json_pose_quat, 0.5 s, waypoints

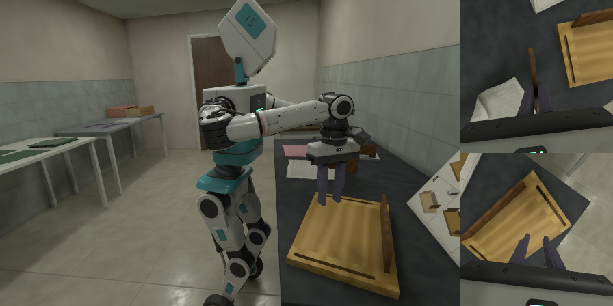R 480 -360 980, 0 0 -100, -77 -64 0, 36. L 472 79 956, 19 -9 -98, -13 -99 7, 10. Base. Camera 511 -1020 1321, -44 85 -30, 90 44 -5
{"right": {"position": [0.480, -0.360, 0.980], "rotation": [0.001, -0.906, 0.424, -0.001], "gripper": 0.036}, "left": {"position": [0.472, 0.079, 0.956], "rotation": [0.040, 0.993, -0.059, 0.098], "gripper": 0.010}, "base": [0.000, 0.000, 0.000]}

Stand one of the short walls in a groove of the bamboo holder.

{"right": {"position": [0.480, -0.360, 0.979], "rotation": [0.002, -0.906, 0.424, -0.001]}, "left": {"position": [0.526, -0.094, 0.970], "rotation": [0.005, 0.991, -0.027, 0.130], "gripper": 0.000}}
